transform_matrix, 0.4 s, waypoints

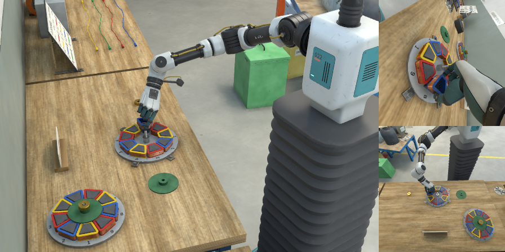R 402 -550 55, 37 -16 -91, 42 91 1, 31, tips 14 15 124, 14 77 125, 6 45 63, -10 43 56, -22 42 51. Base. Camera 1057 851 1093, -43 -70 -57, -85 52 0
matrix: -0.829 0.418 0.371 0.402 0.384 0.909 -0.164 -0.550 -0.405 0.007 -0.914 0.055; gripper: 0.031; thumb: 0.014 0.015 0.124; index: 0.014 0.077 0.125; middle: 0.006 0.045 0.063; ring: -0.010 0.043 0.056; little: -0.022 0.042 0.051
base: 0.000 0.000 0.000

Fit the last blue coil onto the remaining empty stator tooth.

matrix: -0.829 0.418 0.371 0.402 0.384 0.908 -0.164 -0.550 -0.406 0.006 -0.914 0.044; gripper: 0.016; thumb: 0.016 0.042 0.118; index: 0.018 0.051 0.119; middle: 0.006 0.044 0.063
